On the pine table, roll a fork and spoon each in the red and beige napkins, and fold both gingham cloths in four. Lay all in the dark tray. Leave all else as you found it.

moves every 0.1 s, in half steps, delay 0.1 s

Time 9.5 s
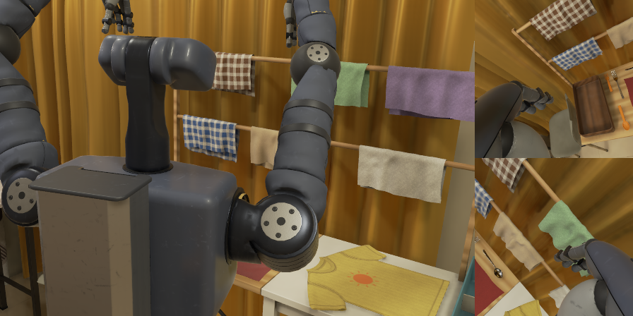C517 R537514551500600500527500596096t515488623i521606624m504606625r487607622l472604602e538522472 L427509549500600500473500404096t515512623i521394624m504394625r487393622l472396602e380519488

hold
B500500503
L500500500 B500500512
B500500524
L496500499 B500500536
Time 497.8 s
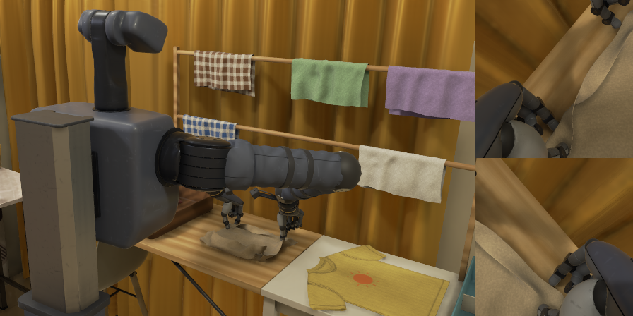C517 R545670596500600500527500596014t515526624i516568625m506543574r490540566l479539559e564584505 L503670616500600500421500439004t515467623i516441623m506456572r490460564l479461558e406596605

Rt500502500i500498500 Lt501494499i501505499m500500497r500500497l501499497
Rt500506499i500494499m500500498r500501498l500501499 Lt500496499i500504499m500500497
Rt501512497i501488497m500500497r500500497l501500497 Lt500499500i500501500m500500497r500500497
Rt501512497i502487497 Lt500500501i500500501m500500497r500499497l500500498
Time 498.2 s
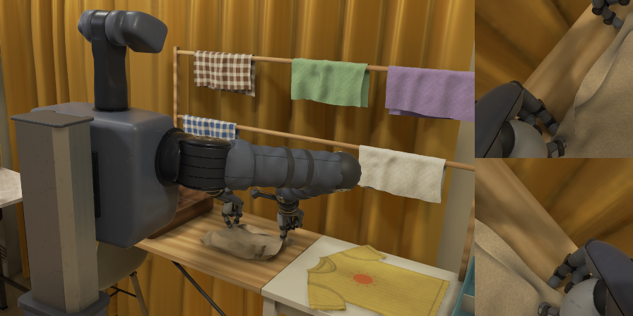C517 R545670596500600500527500596008t515530623i516563625m506543573r490540565l479539558e564584505 L503670616500600500421500439000t516461622i517446623m506456569r490460561l479460555e406596605

Rt501510497m500500497r500500497l501501497 Lt500502501i500499501m500500497l500500498
Ri500495499m500500497r500500497l501500498 Lt500500501i500501500l500499499
Rt500504499i500497499m500500497l500500498 Lt500495499i500505499m500499498r500499499l500499499
Rt500504500i500496499m500500497r500500497l500500498 Lr500499498l500499499
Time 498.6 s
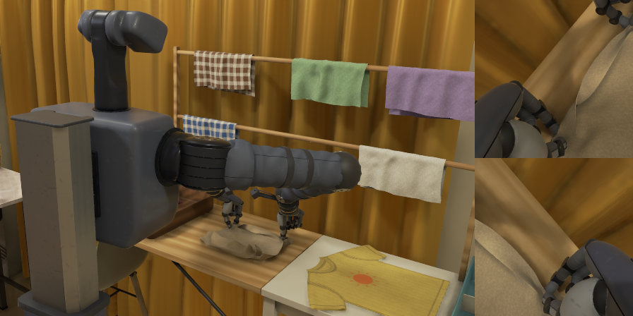C517 R545670596500600500527500596000t516541621i517553622m506543569r490540561l479540555e564584505 L503670616500600500421500439000t516462623i517446624m507456565r490459559l479460553e406596605

Rm500500497l500500498 Lt501491497i501508497m500499498
Rt500504499i500496499m500500497r500501497l500501498 Lt501490497i502509497r500499498l500499499
Rt500505499i501495499m500500497l500501498 Ll500499499
Rr500501498 Lm500500499r500499499
Rt501506498m500501498l500501499 Lt501489496i501510496
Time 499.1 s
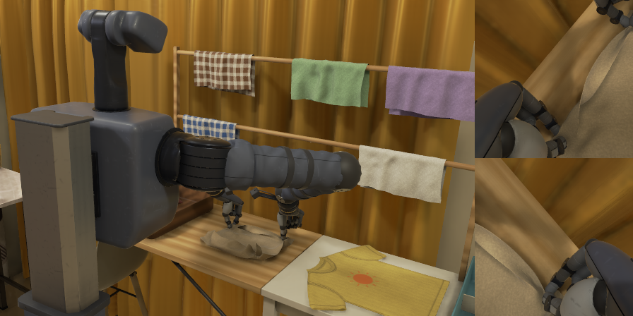C517 R545670596500600500527500596000t516541622i517552623m507544565r491541558l479540552e564584505 L503670616500600500421500439000t516461623i517447624m507455563r490458556l478458551e406596605

Rt501508498i501493498r499501499l500501499
hold
Rm500501499r499501499
Rt501509497i501492497r500501499
Ri501492497r500502499
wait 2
R500496500502500499500i502491496 L501496502502498499500
R502490501t501509497 L503490503503498497500
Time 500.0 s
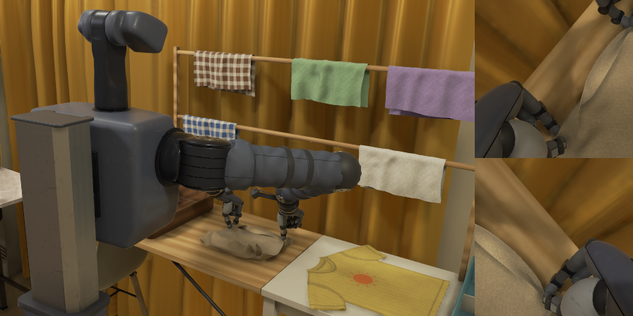C517 R545670596500600500527500596000t515542623i517552624m507545563r490543556l478542551e564584505 L503670616500600500421500439000t515461623i517447624m507455563r490457556l478458551e406596605

R503486503504502499500 L504486507503498495500
R504482505506504498500 L505484509503496495500
R506484505504504499500 L508486512503496497500
R509488508504504499500 L510488514
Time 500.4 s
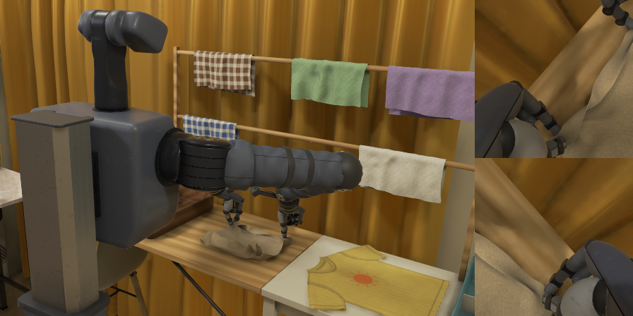C517 R546667597501600503529497596000t515542623i518552624m507545563r490543556l478542551e564584504 L504667618503600502422503437000t515461623i517447624m507455563r490457556l478458551e405596605

R512490511504504499500t500500502i499501502m500498512r500497510l501497509 L512490517501496498500
R512492511 L513490521501496498500
R510492514502502499500t500501501i499499501 L513492521501498498500
R510492514504502499500t500503499i500497499 L515492523503498497500
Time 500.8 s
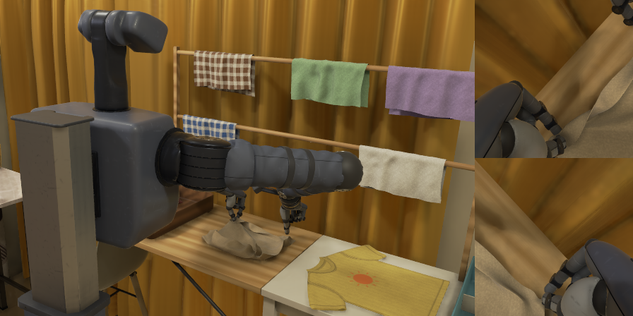C517 R548665599501600505531495595000t515541624i517554626m507543571r490540563l479539557e564583504 L506665622504600503424505435000t515461623i517447624m507455563r490457556l478458551e407595605

R512492513t501509497i502491497m500500499r500500499l500501499 L515494523503498497500
Rt501511496i502489496m500500497r500500497l501500497 L510496512
R501498504502500499500t501505499i501495499l501500497
Rm500500497r500500497l501500497
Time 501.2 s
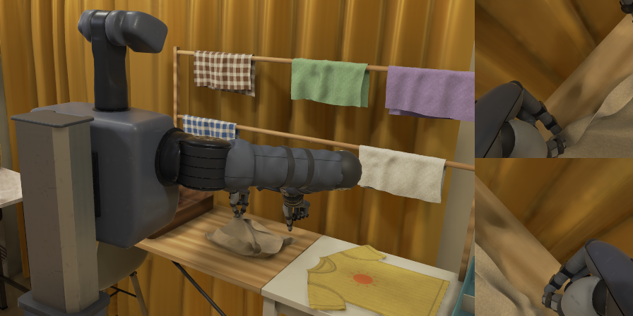C517 R551663602502600507532493595000t515542624i517553626m507543573r490540564l479539558e564583505 L509663626506600505425507434000t515461623i517447624m507455563r490457556l478458551e410595604

Rt500504499i500496499m500500497r500500497
Rm500500497r500501498l500501499
Ri501495498l500501499
Rt501505498
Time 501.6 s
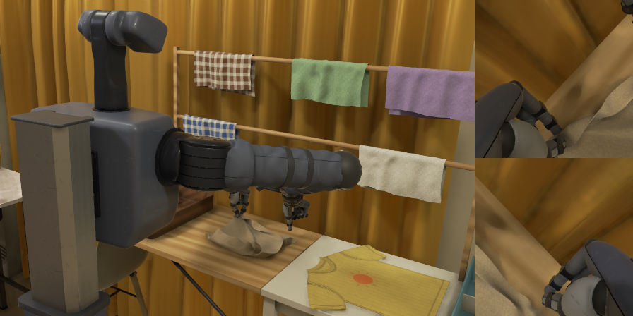C517 R550663602502600507532492594000t514542625i516553626m507543569r490541561l479539555e564583505 L509663626506600505425508434000t515461623i517447624m507455563r490457556l478458551e410595604

hold
hold
Ri500496499
Rt500504499
hold
Rt501504498
Rt501504498
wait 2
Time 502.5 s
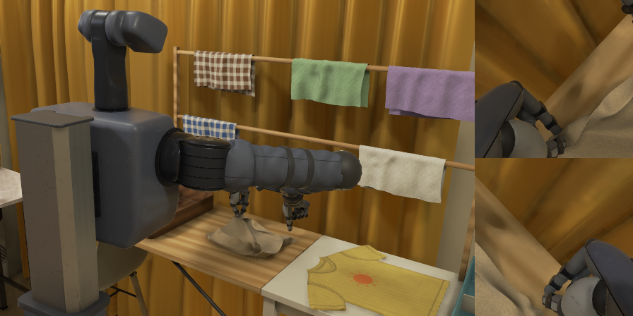C517 R550663602502600507532492594000t515542624i517553626m507543568r490541561l479540555e564583505 L509663626506600505425508434000t515461623i517447624m507455563r490457556l478458551e410595604

hold
Ri501497499
hold
hold
hold
hold
hold
hold
hold
Rt500504499
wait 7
Rt501503498
hold
hold
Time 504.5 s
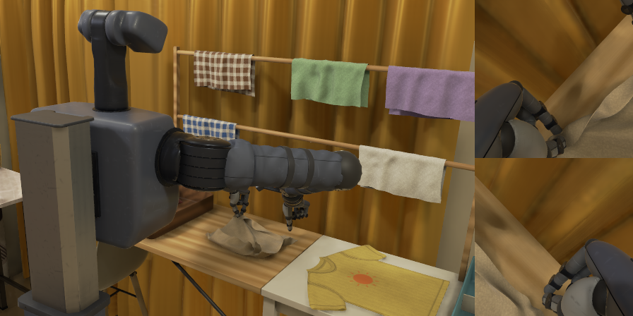C517 R550663602502600507532492594000t515541624i517553626m507543568r490541561l479540555e564583505 L509663626506600505425508434000t515461623i517447624m507455563r490457556l478458551e410595604

hold
hold
Rt500504499
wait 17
R497496497498498501500
R492494494498496501500t501500500i500501500m500500501l500500501
R489490493498492501500t500491501i499510501m500500503r500500502l500500502
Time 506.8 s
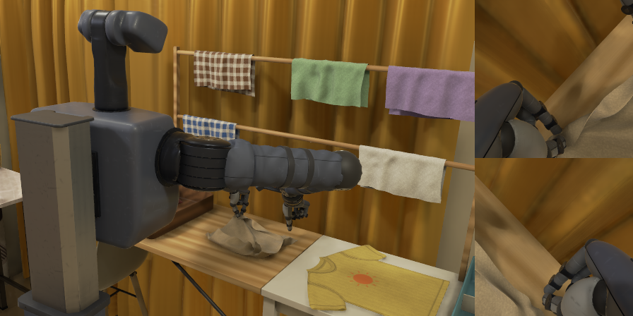C517 R550663602502600507531493595000t515541623i517553626m507543568r490541561l479540555e564583505 L509663626506600505425508434000t515461623i517447624m507455563r490457556l478458551e410595604

R486488489496490501500t500482500i498518500m500500505r500499505l500499504
R486490488496492499500t500482500i498518500m500500505l500499504
R484494488496494499500m500500502
R484498490496494501500t500495500m500500501
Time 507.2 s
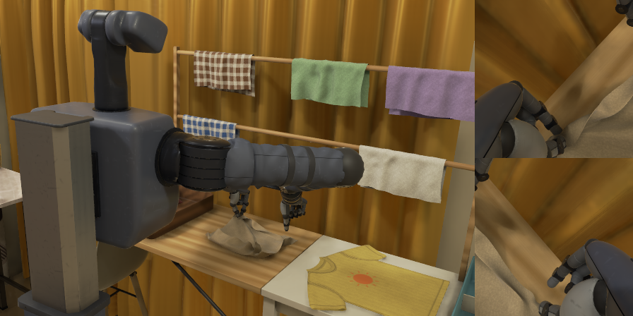C517 R547661599501600505526495597013t515527624i516567626m507543573r490540565l479539559e565581504 L509663626506600505425508434000t515461623i517447624m507455563r490457556l478458551e410595604

R486502489496494501500
R486504489498496501500
R487506491498498501500i500499500
R489510493498498501500t500501500
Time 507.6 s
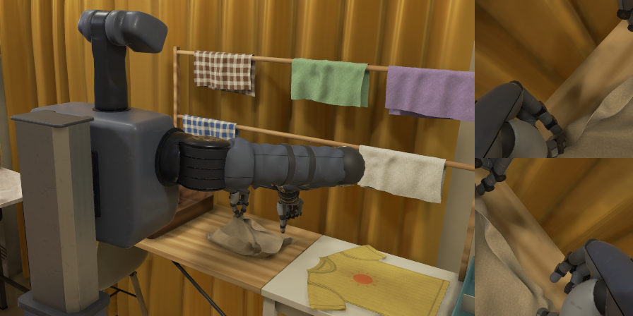C517 R544661597501600503522497598021t515522624i515573626m507543574r490540566l478539560e565580503 L509663626506600505425508434000t515461623i517447624m507455563r490457556l478458551e410595604

R492512494
R495516497500498500500
R498520499i500499499
R499526498
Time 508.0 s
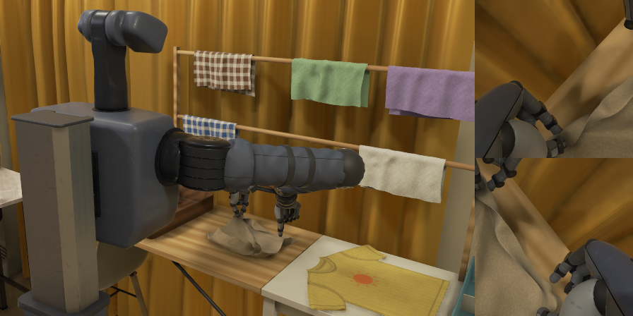C517 R543664596501600502520498598020t515523624i515572626m507543574r490540566l478539560e565582503 L509663626506600505425508434000t515461623i517447624m507455563r490457556l478458551e410595604

R500528500
R500522500
R500516500
R500508500
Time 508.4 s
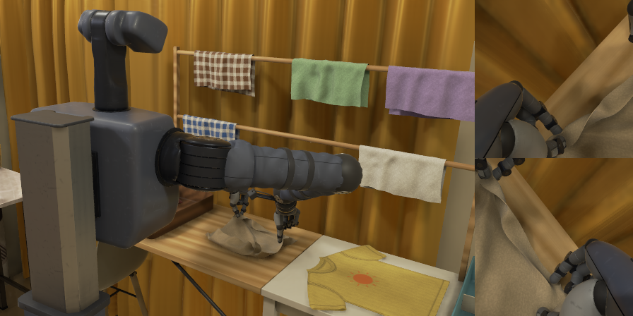C517 R542669596501600502520498598019t515523624i515571625m507543574r490540566l478539560e564585504 L509663626506600505425508434000t515461623i517447624m507455563r490457556l478458551e410595604

hold
Rt501506499i500495499m500500499r500500499l500500499
Rt501511498i501489498m500500497r500500497l501500497
Rt502514497i502487497
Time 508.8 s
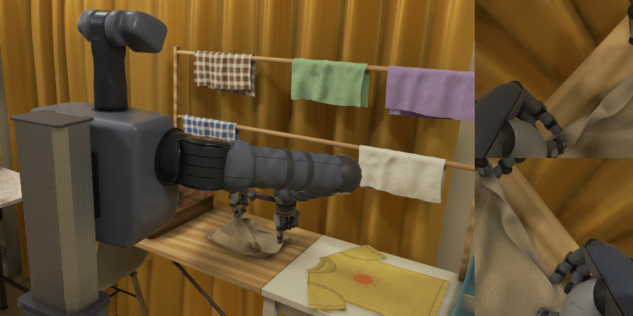C517 R542670596501600502520498598018t514523624i515570625m507543574r490540566l478539559e564586504 L509663626506600505425508434000t515461623i517447624m507455563r490457556l478458551e410595604

Rt501511498i501490498m500500497r500500497
Rt501508499i501493499m500500497r500500497l501501497
Rm500500497
Rt500505499i500496499m500500497r500500497
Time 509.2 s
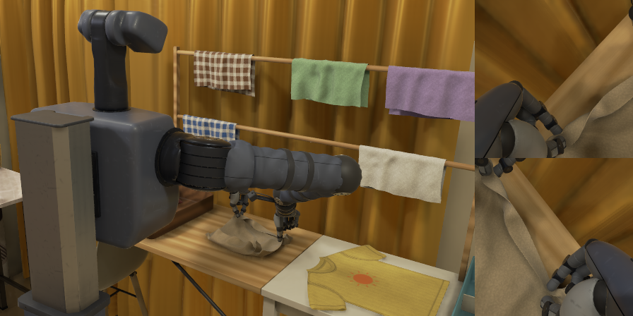C517 R542670596501600502520498598000t516537621i517557622m507543570r490540562l479539556e564586504 L509663626506600505425508434000t515461623i517447624m507455563r490457556l478458551e410595604

Rt500505499i500495499m500500497r500500497l500500498
Rt500505499m500500497l500500498
Rt500505499i501495499m500500497r500501498l500500498
Rt500506499i501494499l500501498
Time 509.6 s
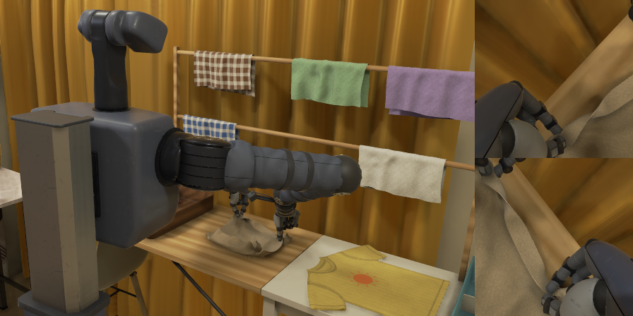C517 R542670596501600502520498598000t516539622i517555623m507543566r490540559l479540553e564586504 L509663626506600505425508434000t515461623i517447624m507455563r490457556l478458551e410595604

Ri501494498m500501498r500501499
Rt500507498i501493498r499501499
Rt500508498i501492498l500501499
Rm500501499r499501499
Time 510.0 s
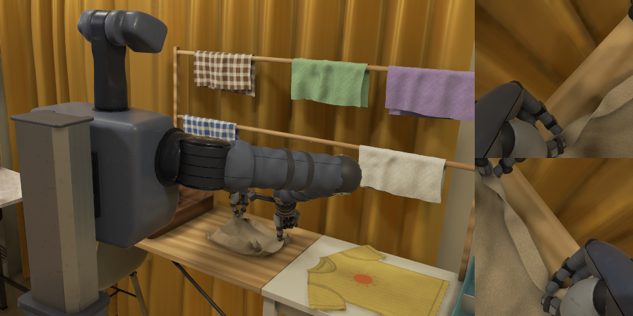C517 R542670596501600502520498598000t517540622i517554623m507544563r490541557l479541551e564586504 L509663626506600505425508434000t515461623i517447624m507455563r490457556l478458551e410595604

Ri501492497r500501499
Rt500509497i502491497r500502499
Ri501493497
hold
hold
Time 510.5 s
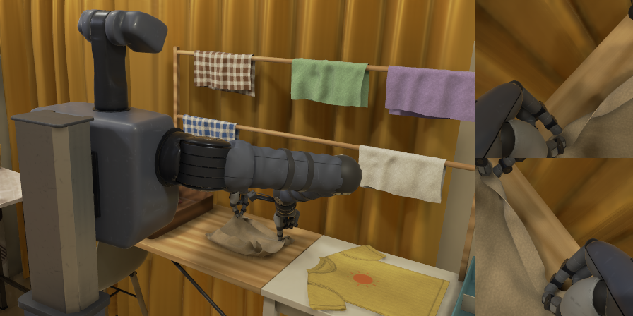C517 R542670596501600502520498598000t516542622i517552623m507545562r490543556l478542551e564586504 L509663626506600505425508434000t515461623i517447624m507455563r490457556l478458551e410595604

hold
hold
hold
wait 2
R502496499
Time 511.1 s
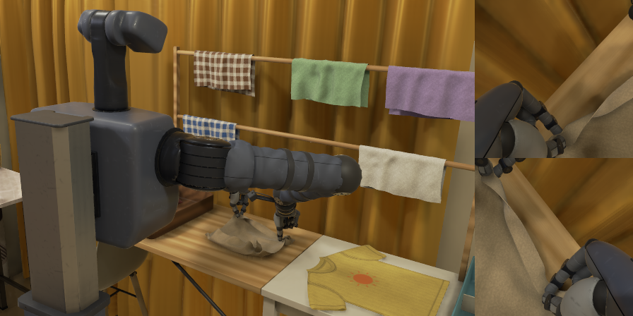C517 R542670596501600502520498598000t516542622i517552623m507545562r490543556l478542551e564586504 L509663626506600505425508434000t515461623i517447624m507455563r490457556l478458551e410595604

R502490501e502488499
R503484503502500499500e502488499
R504480505504500501500e504490493
R507478508504500501500e504490493
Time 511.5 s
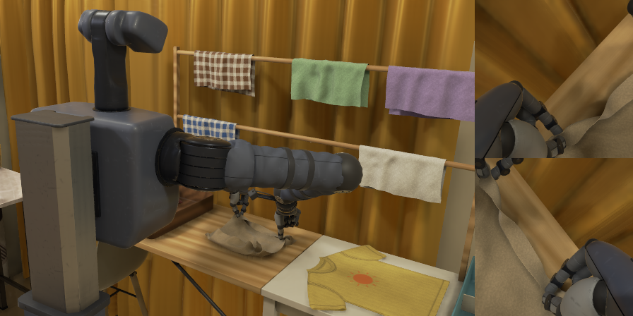C517 R543668596501600502520498598000t516542622i517552623m507545562r490543556l478542551e564584504 L509663626506600505425508434000t515461623i517447624m507455563r490457556l478458551e410595604

R509478510504500499500t499499502i499502502m499499512r500497510l501497509e502488499
R510480512506500498500
R509484510i500500502 L500500500
R506492505502500499500t500503500i500496500m500500503
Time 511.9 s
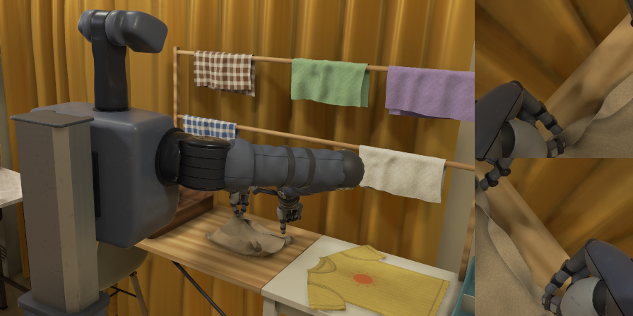C517 R545664598501600506520494598000t515540624i516554625m506543571r490540563l479539557e565582503 L509663626506600505425508434000t515461623i517447624m507455563r490457556l478458551e410595604

Rt501505498i501495498l500501500
Rt501511497i502489496m500500497r500500498l500501498
Rt501509497i502491497m500500497r500500497l501500497
Rt500505499i500496499m500500497l501500497
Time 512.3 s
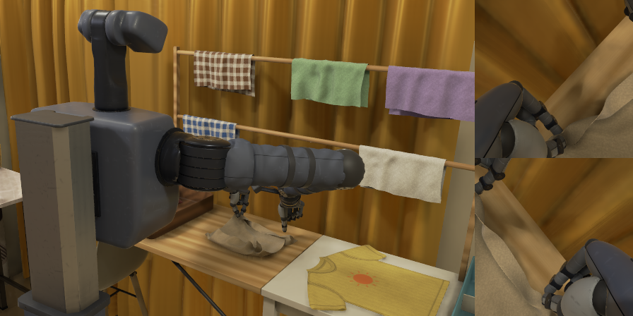C517 R546663599501600507520493598000t515542624i517552625m506544574r490540565l479539559e565582503 L509663626506600505425508434000t515461623i517447624m507455563r490457556l478458551e410595604

Ri500496499m500500497r500500497
Rm500500497l500501498
Rt501504498m500500497r500501498
hold
hold
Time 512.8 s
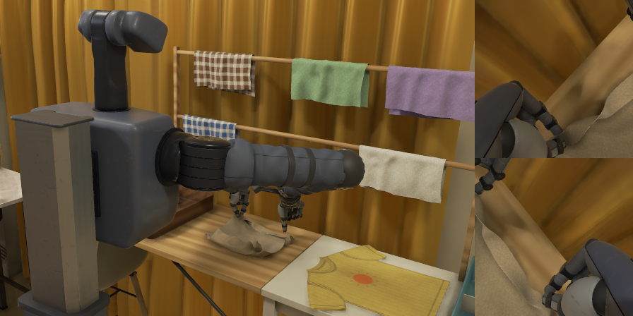C517 R546663599501600507520493598000t515542624i516553626m506544568r490541561l479540555e565582503 L509663626506600505425508434000t515461623i517447624m507455563r490457556l478458551e410595604

hold
hold
hold
hold
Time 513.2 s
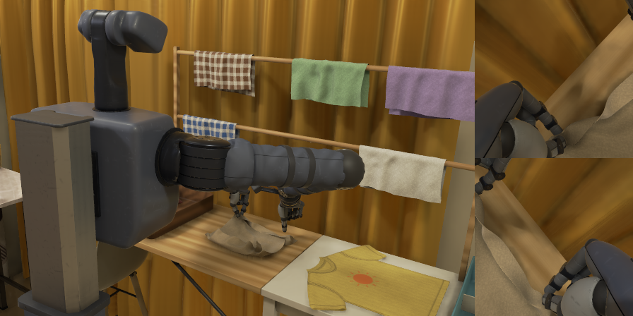C517 R546663599501600507520493598000t515541624i516553626m506544568r490541561l479540555e565582503 L509663626506600505425508434000t515461623i517447624m507455563r490457556l478458551e410595604

hold
Ri501497499
Rt500504499
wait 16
Rt500503499
hold
hold
hold
hold
hold
hold
hold
hold
hold
hold
hold
hold
hold
hold
hold
R499496498498494501500t500502499i500499499m500500501
R501492498498488501500t500495499i499505500m500500503r500500502l500500502
R503488497496482501500t500487500i499513500m500500505l500499503
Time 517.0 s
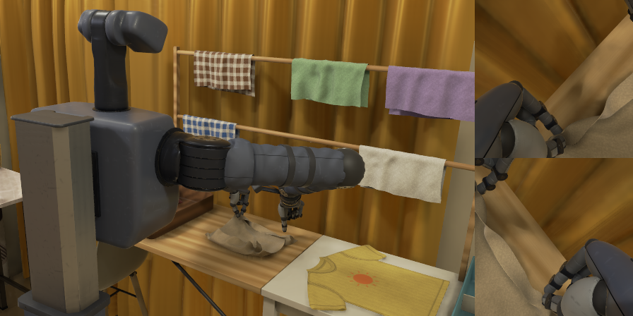C517 R546662599501600506517494598000t515541624i517553626m506544568r490541561l479540555e565581503 L509663626506600505425508434000t515460623i517447624m507455563r490457556l478458551e410595604

R505486494494476500500t500484500i499515500m500500505l500498503
R505484494494472500500i499512500r500500502l500499503
R503486495494472500500t500494500i499506500m500500502r500500502
R503488497496478499500t500499500r500500502
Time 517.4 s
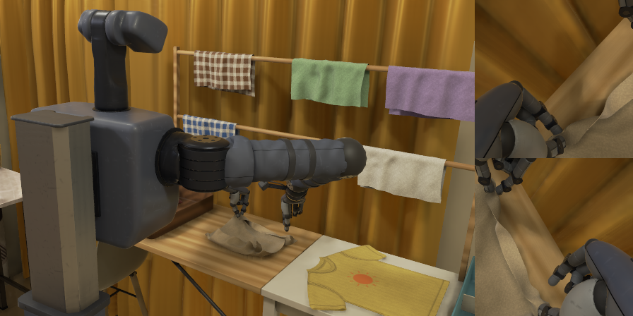C517 R547659597500600502498498600015t515526624i516568626m506544574r490541564l479538559e565575503 L509663626506600505425508434000t515460623i517447624m507455563r490457556l478458551e410595604

R501490498496486501500r500500502e499484504 Le500500500
R499494498498494501500e499488502
Rr500499501
hold
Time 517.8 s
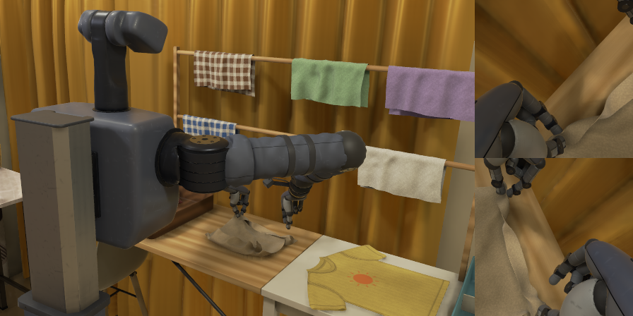C517 R547658597500600500489500599015t515526624i515569626m506544574r490541566l478539559e565571504 L509663626506600505425508434000t515460623i517447624m507455563r490457556l478458551e410596604

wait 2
Rt500500501i500502501
Rt500493502i500511502m499501507
Rt500479503i502523502m499509530
Rt500469500i505531498m498536547
Rt501469497i504527496m500558542
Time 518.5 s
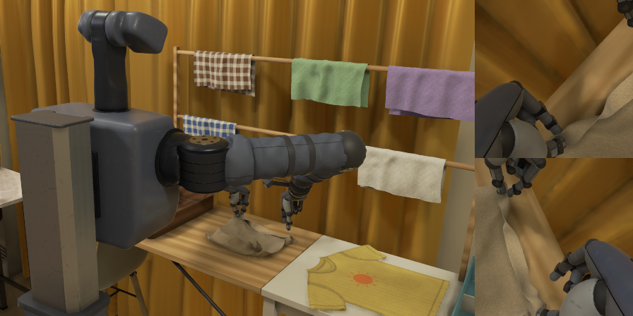C517 R547658597500600500490500599028t515518626i516580628m505544584r490540566l478539559e565572504 L509663626506600505425508434000t515460623i517447624m507455563r490457556l478458551e410596604

Ri503516496m501553521
Ri504509497m501529503
Rt500497499m501512499
hold
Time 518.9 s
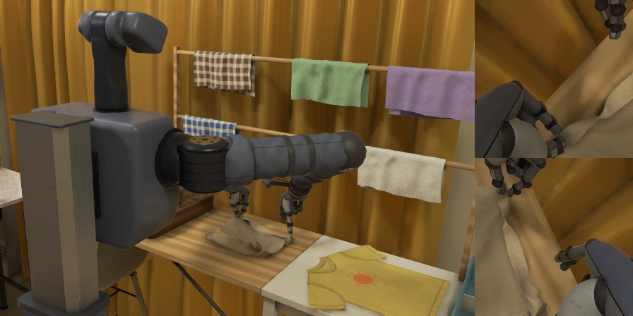C517 R547658597500600500490500599096t515489623i521606624m506602625r490540566l478539559e565572504 L509663626506600505425508434000t515460623i517447624m507455563r490457556l478458551e410596604

R500500500500498500500t500503501i501494502m501495501
R500500500500496500500t500511501i501484502m500488500
R499500498500494500500t500516501i501483501m500488500
R501500498500488500500i500488500m500489500
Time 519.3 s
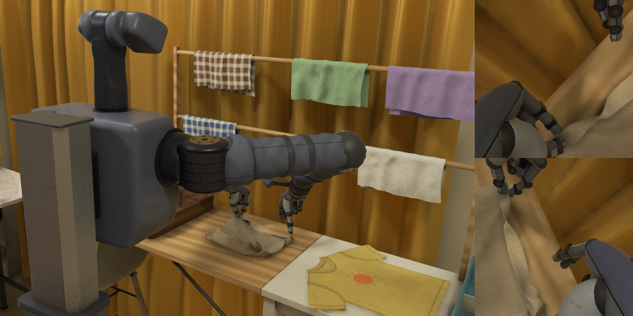C517 R547658597500600500488500599094t515491624i523600625m506600626r490540566l478539559e565572504 L509663626506600505425508434000t515460623i517447624m507455563r490457556l478458551e410596604

R501500498500482500500t499511500i500490500m500488500
R501502496500478500500t499513500i500487500m500488500
R501502496500476500500t500515500i500488500m500488500
R501502496500472500500t500512500i500490500m500489500
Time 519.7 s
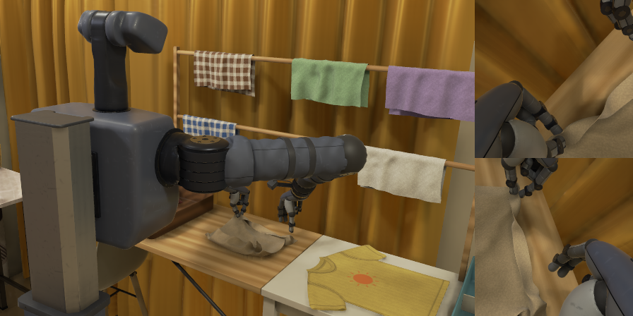C517 R547658596500600500476500597060t515508625i524583626m506585625r490540566l478539559e565574503 L509663626506600505425508434000t515460623i517447624m507455563r490457556l478458551e410596604

R503502497500470500500t500503500m500495500
R501502496500470500500t500502500m500496500
R501502496500472500500
R501502498500474500500t501506499i500497499m500496499r500500499l500501499
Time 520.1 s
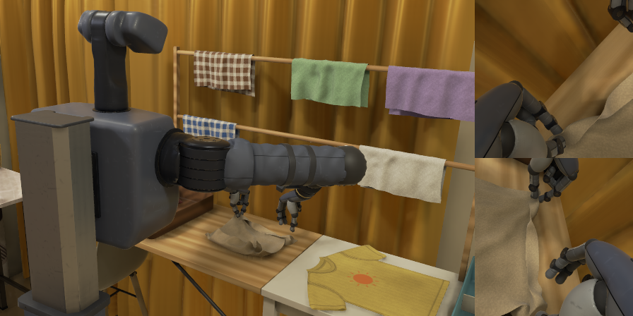C517 R547659595500600500455500589041t515518625i524573626m506575625r490540566l478539559e565580502 L509663626506600505425508434000t515460623i517447624m507455563r490457556l478458551e410596604

R499502498500476500500t500501500i500499500m500499500r500501500l501500500
R499504498500478500500t500501500i500501500
R499506498500478500500i500502500r500500501e494508514
R499508498500478500500i500501500
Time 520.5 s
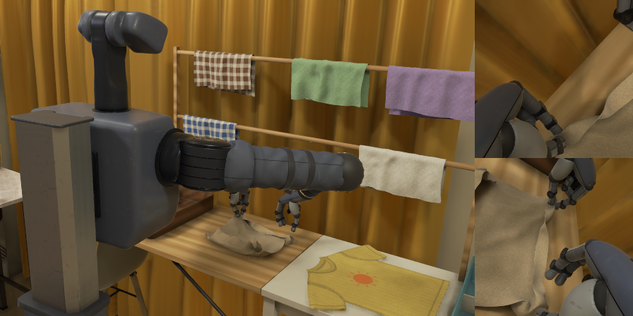C517 R548659595500600500439500580037t515521624i524572625m506573625r490540566l479539559e564584503 L509663626506600505425508434000t515460623i517447624m507455563r490457556l478458551e410596604

R499508498500480500500
R499508498500480500500
R499508498500480500500
R499508498500482500500
